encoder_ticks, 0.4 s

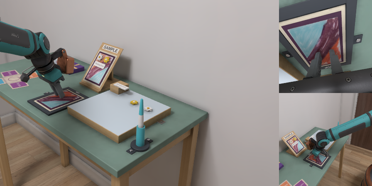R joints -43 13 99 -16 52 44, 658 487 -2, 35 3 -94, -11 99 -1, 20. Camera 200 -511 514, 60 68 -43, 76 -65 4
1562,2197,3179,1870,2637,2551,20

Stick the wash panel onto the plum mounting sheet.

1562,2199,3182,1868,2630,2553,20
